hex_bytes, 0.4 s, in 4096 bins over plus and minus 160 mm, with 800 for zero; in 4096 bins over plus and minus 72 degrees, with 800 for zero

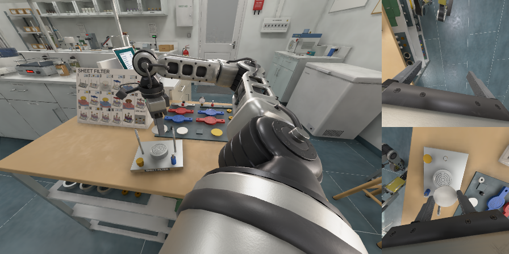R -114 268 369, 1 100 0, -43 0 90, 54. L -429 39 -113, 0 100 0, -47 0 -88, 110. Base. Head -62 36. Camera 1210, 0 59 81, 100 0 0

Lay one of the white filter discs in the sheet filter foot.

8BA7CCB3E7FC804814988800800800800800800000800800800800800
